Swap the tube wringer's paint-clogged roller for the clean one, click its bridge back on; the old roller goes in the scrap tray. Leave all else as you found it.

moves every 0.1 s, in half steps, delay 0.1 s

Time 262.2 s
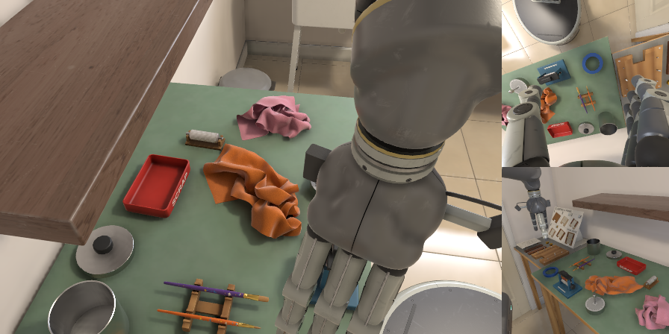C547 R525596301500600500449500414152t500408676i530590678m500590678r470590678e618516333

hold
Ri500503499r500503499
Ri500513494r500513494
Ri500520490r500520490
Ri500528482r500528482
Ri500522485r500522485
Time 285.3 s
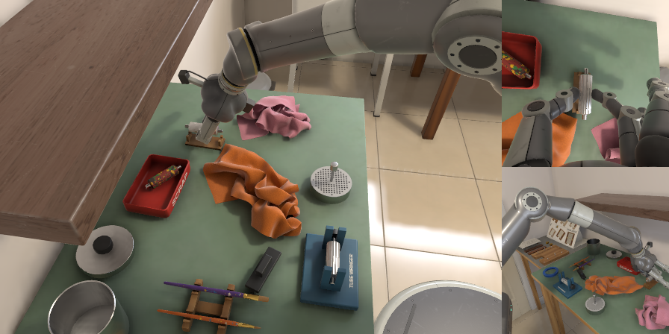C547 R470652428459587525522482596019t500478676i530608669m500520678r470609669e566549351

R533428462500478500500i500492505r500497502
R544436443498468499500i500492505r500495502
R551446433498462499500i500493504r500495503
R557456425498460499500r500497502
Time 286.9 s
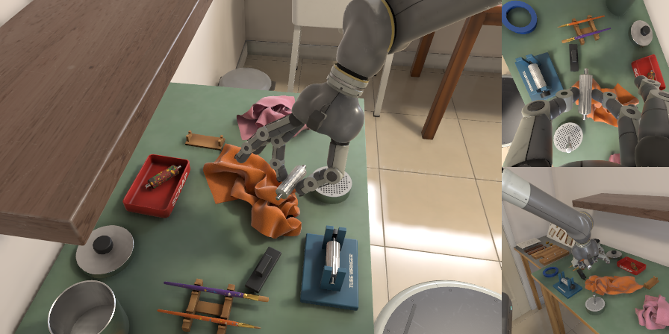C547 R519631364461588471418481553018t500478676i530594676m500520678r470595676e618517346

R557518418498456499500
R552526426498460496500
R543534437498466496500
R531534458498476499500
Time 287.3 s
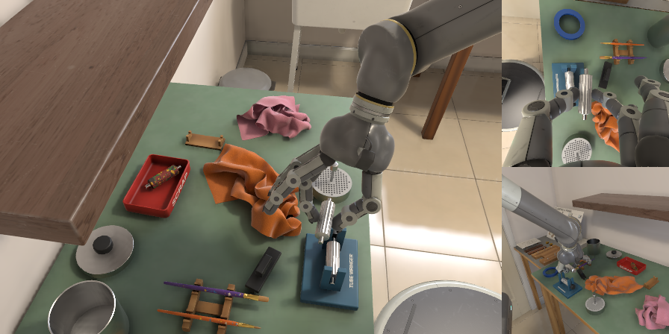C547 R531636347473588460405482525018t500478676i530594676m500520678r470595676e622516343

R518526476498486499500
R507514490
R502506497500498500500
hold
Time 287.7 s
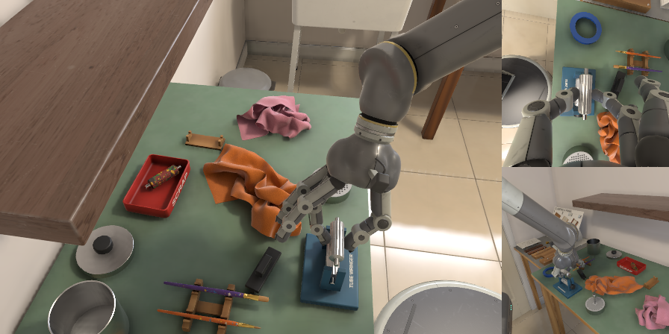C547 R534641342477588458403482516018t500478676i530594676m500520678r470595676e620516343

hold
R502510501
R503520502
R502524501
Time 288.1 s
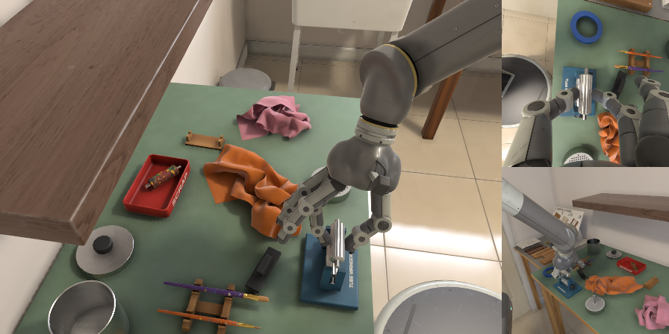C547 R535643342477588458403482516018t500478676i530594676m500520678r470595676e620516344

R500524500
R500526500
R500524500
R500520500
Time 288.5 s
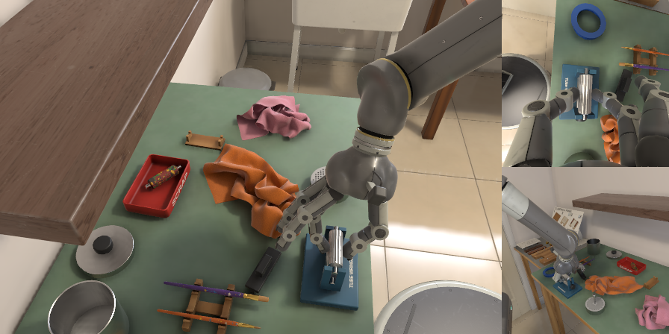C547 R535648342477588458403483516018t500478676i530594676m500520678r470595676e616517345

R501512498
R503506500
hold
R500500500
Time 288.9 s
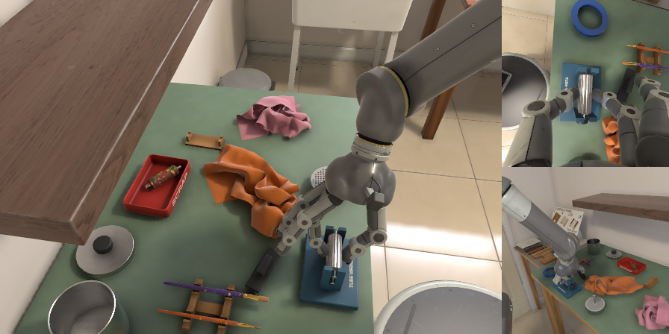C547 R535651342477588458403482516018t500478676i530594676m500520678r470595676e613518346

hold
Rt500508497m500487495
Rt500503499m500495499
Rt500499500m500501500
Rt500498500m500502500
R500498500t500497500m500503500
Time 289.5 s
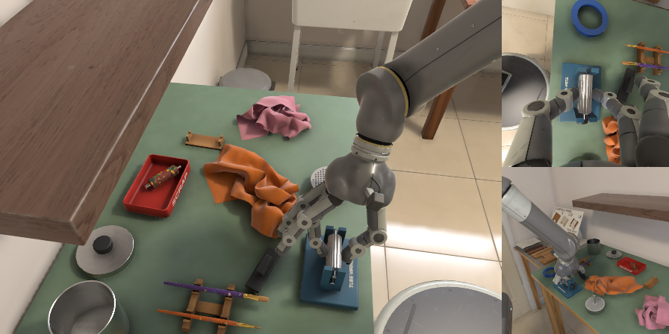C547 R535651342477588458403482516020t500477676i530594676m500521678r470595676e613518346

R500488500t500496500m500504500
R500472500t500490500i500514493m500509500r500513493
R499456502t500492500i500517491m500507500r500520489
R493446500502502497500i500521488
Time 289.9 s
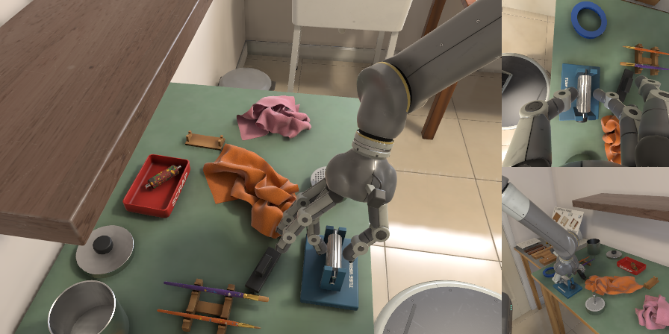C547 R535648342477588458403482516030t500473676i530596675m500526678r470597675e616517345

R477448498508508493500i500515490m500502500r500517489
R461456496514514488500i500512491r500511492
R449470495516516485500i500509493r500509493
R445484494520518483500
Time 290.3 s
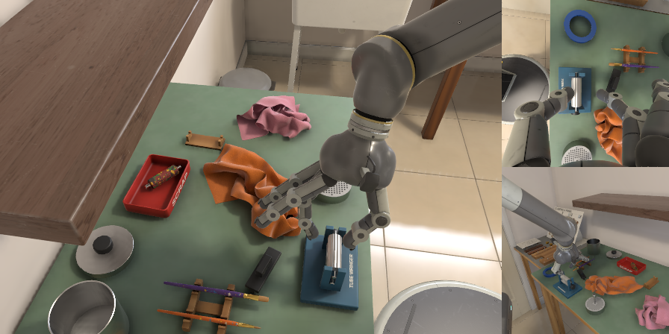C547 R530637342479591464403486521040t500467676i530618662m500531678r470621661e621516342

R442504495520520483500r500503497
R440520493522520484500i500501499e433518483
R439536495522520484500
R443544493522520484500r500503497
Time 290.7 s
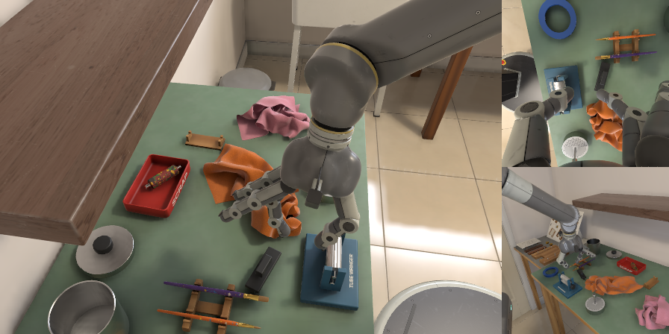C547 R518637341488597481406495534040t500467676i530624657m500531678r470623659e610519340

R448550497521518485500
R455548497515516489500
R470540498510512493500
R484528498508506496500
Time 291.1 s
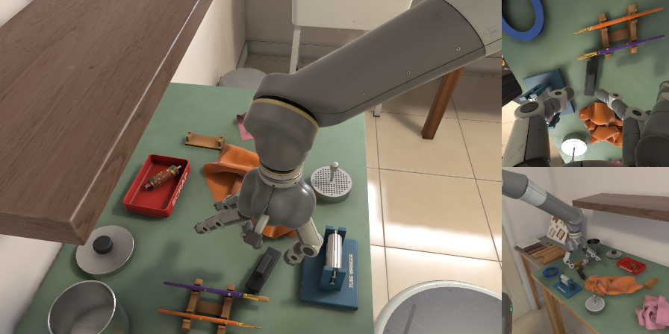C547 R506647340498600496412500547041t500467676i530625657m500531678r470622660e592527335

R493514500r500504496
hold
R502500501500500500500
hold
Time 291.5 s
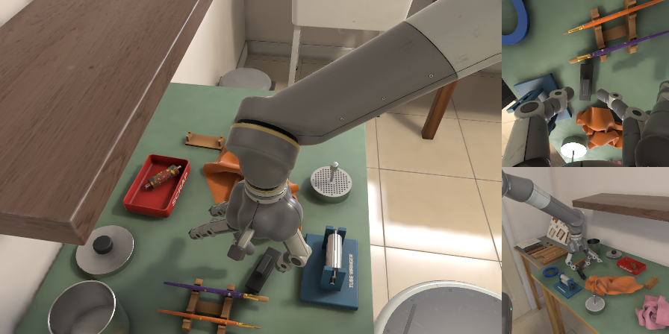C547 R504651340500600500413500549041t500467676i530625657m500531678r470622660e587529333

hold
R500514500
R499528502
R499538502500502500500
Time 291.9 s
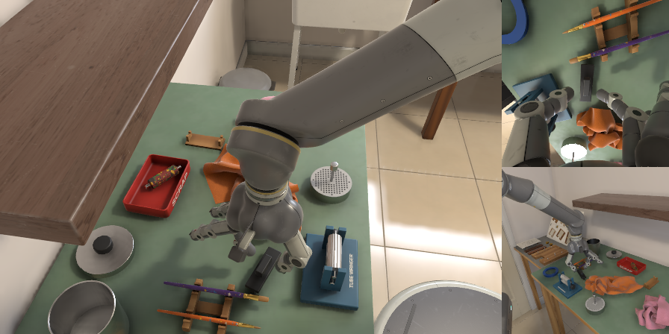C547 R504653340500600500413500549041t500467676i530625657m500531678r470622660e587530333

R500540500
R501534498
R500522500
R502510501
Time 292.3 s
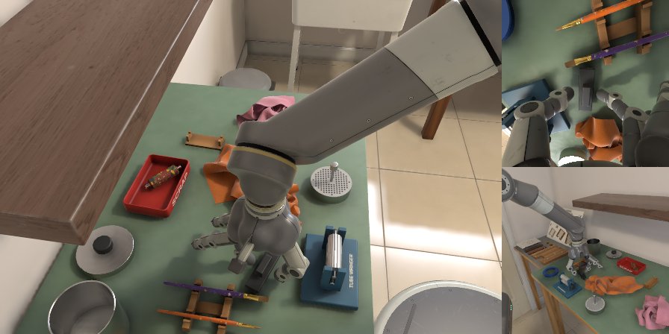C547 R504661340500600500413500550041t500467676i530625657m500531678r470622660e583532333

hold
R501500498
hold
Rt500504500m500495500r500503497
Rt500505500
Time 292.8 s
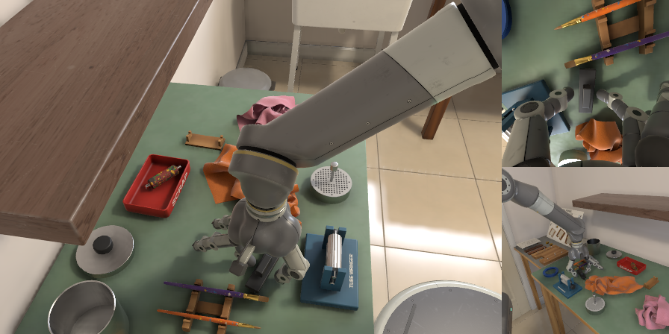C547 R504662340500600500413500550041t500467676i530625657m500531678r470622660e582533333

Rt500505500m500495500
Rt500505500m500494500
Rt500505500m500495500
Rt500505500m500494500
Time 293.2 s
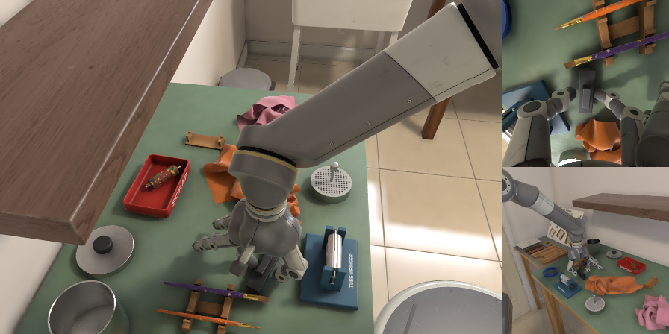C547 R504662340500600500413500550030t500472676i530625657m500525678r470621660e582533333

Rt500505500m500498500
Rt500506498i500498502m500488496r500502498
Rt500514495i500493506m500476490r500499501
Rt500520491m500467484r500495504
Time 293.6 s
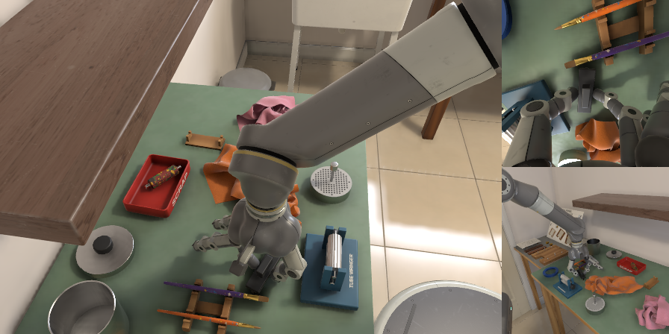C547 R504662340500600500413500550024t500475676i530624657m500523679r470621661e582533333

R500498500i500492506r500493506
R500484500t500521492i500492506m500468485r500492506
R502468501t500520492i500492506r500493505
R510448500500496500500i500492505r500495503
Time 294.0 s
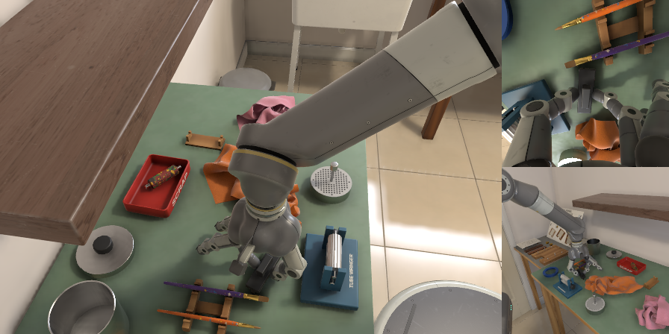C547 R504660340500600500413500550021t500477675i530615664m500521678r470614666e583532333

R522432501500492500500i500492505
R546426501500486500500i500492505r500501499
R568430502500478500500i500492505
R582440503501472498500i500492504
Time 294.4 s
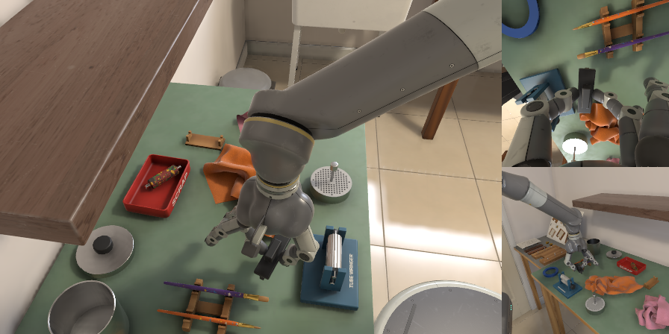C547 R509647340499600500410499544021t500477675i530606671m500521678r470603673e593526334

R585452503500472497500
R579474501500474497500
R568496502500478497500i500496502
R546514501500484497500
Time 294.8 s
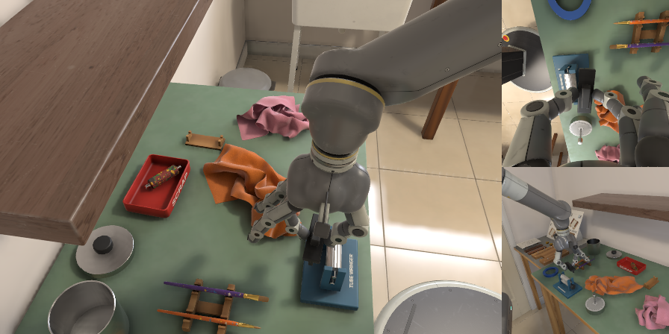C547 R527636341499600500403499525021t500477675i530598675m500521678r470603673e613518336

R526520502500490497500
R513514499
hold
R500500500
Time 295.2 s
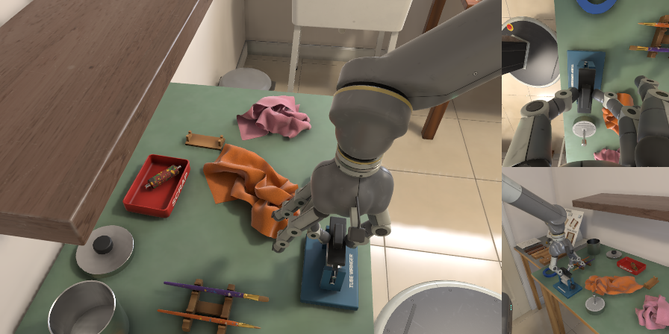C547 R534640341500600500401500517021t500477675i530595676m500521678r470603673e617517337

hold
hold
R500502500502498501500
R501506498503496502500
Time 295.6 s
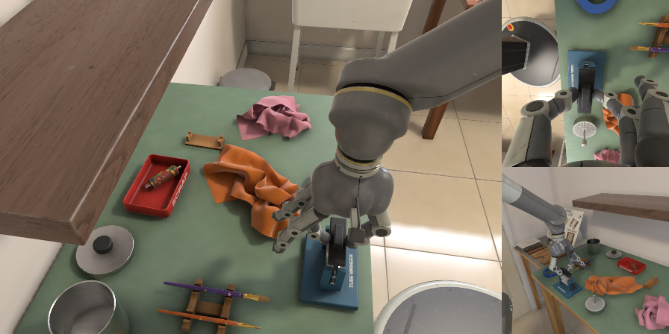C547 R534640341500600500401500517021t500477675i530595677m500521678r470603673e617517337

R501510498
R502510501
R500510503
R500508500
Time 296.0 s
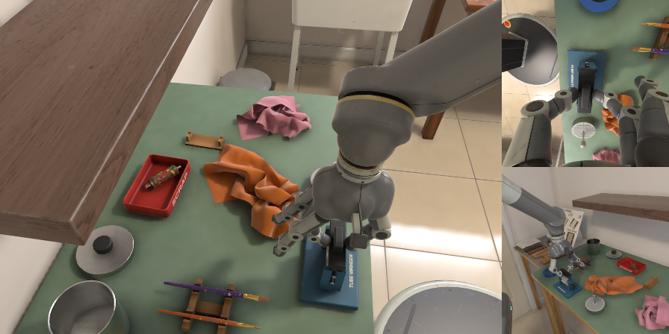C547 R534642341499600501401499515021t500477675i530595677m500521678r470603673e616517336

R500506500
hold
hold
hold
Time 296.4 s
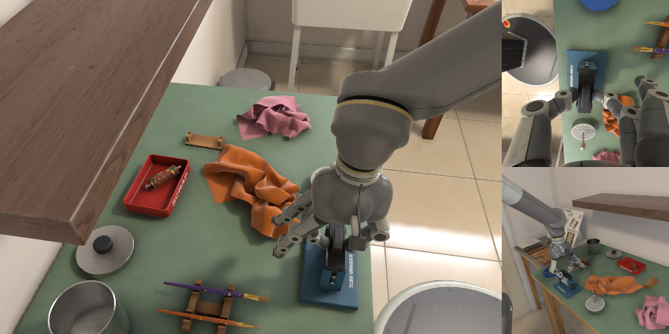C547 R534643341499600501401499515021t500477675i530595677m500521678r470603673e615517336

R501504498t500526489m500459479
R501510498t500527488m500457477
R500514500
R500514500m500457476
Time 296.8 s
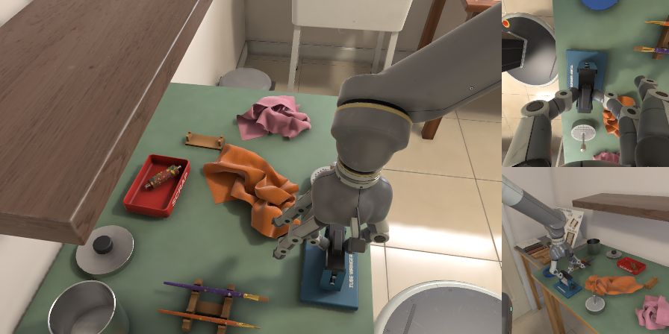C547 R534644341499600501401499515021t500477675i530595677m500521678r470603673e615517336

R500518500
R500522500
R500524500
R501522498
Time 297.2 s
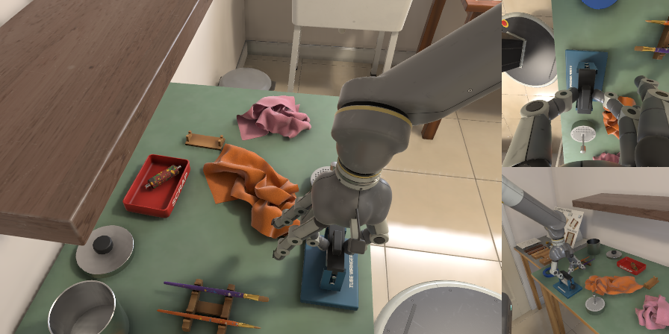C547 R534645341499600501401499515021t500477675i530595677m500521677r470603673e614517336

R501516498
R501508498
R501500498
R501496498
R501494498
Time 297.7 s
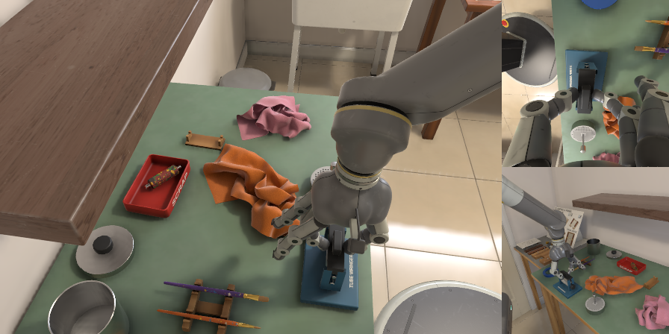C547 R534645341499600501401499515021t500477675i530595677m500521677r470603673e615517336

hold
R501496498
hold
R500500500
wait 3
R501498498t500524490m500463482
R501496498t500510496m500484494r500502499
Rt500499500m500500501r500501500
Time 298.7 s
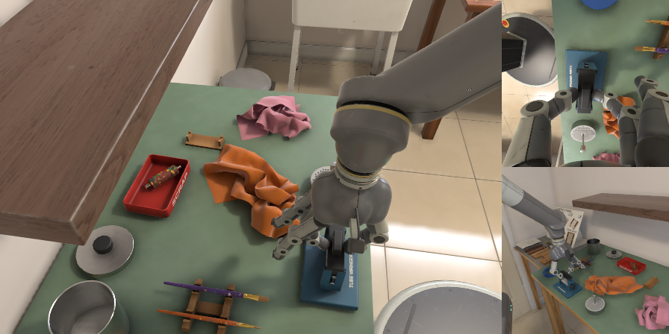C547 R534645341499600501401499515021t500477675i530595677m500521677r470603673e615517336

R501494498t500498500m500501500
R501484498t500497500m500502500
R501472498t500496500m500503499r500499500
R504454501t500489500i500512493m500510499r500509494
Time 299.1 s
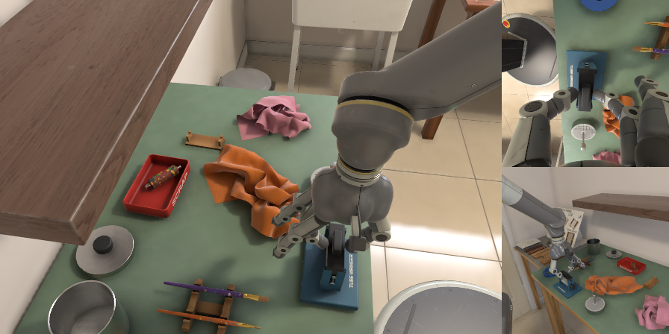C547 R534642341499600501401499515027t500474675i530595677m500524678r470603673e616517336

R509438501t500482500i500518490m500518500r500514491
R527428500t500481500i500524485m500519500r500514490
R546430499i500519487r500510492
R554438497i500512491m500507500r500509492
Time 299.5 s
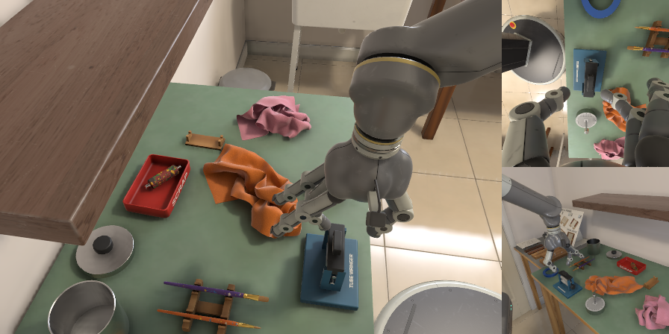C547 R538628341499600501401498515060t500458676i530615665m500541678r470615665e626515337

R554448497i500507494r500511491
R540462497r500509493
R524474498r500508493
R510488500r500503497
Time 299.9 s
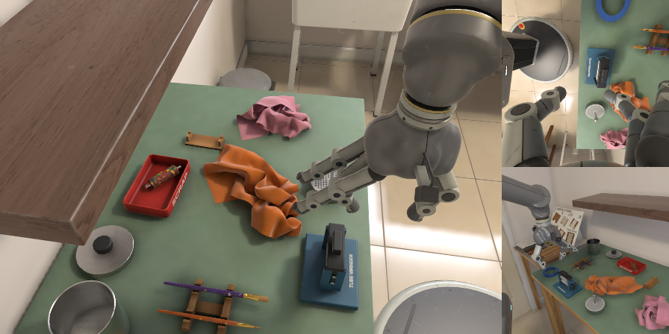C547 R549618340498600501401498515069t500453675i530624658m500545678r470622659e642514338

hold
hold
hold
hold
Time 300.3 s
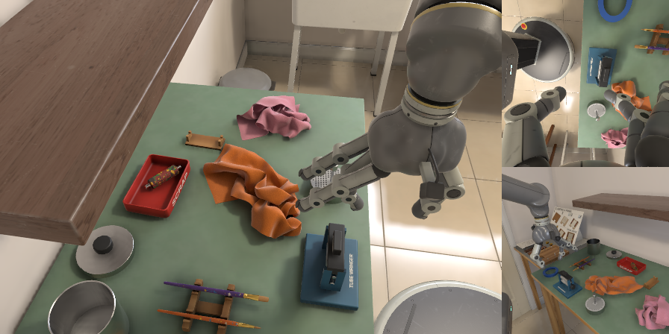C547 R549617340499600501401499515069t500453675i530624657m500545678r470624657e643514338

hold
hold
hold
hold
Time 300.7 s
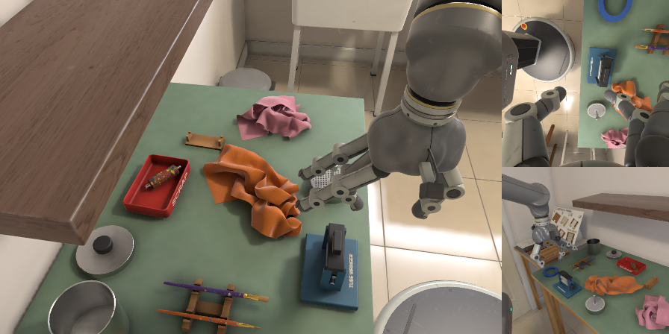C547 R549617340499600501401499515069t500453675i530624657m500545678r470624657e643514338

hold
hold
hold
hold
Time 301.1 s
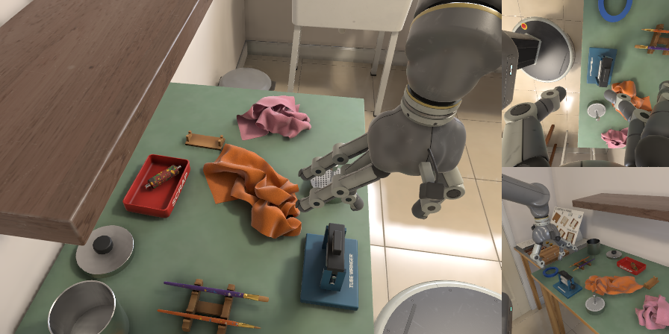C547 R549617340499600501401499515069t500453675i530624657m500545678r470624657e643514338

done
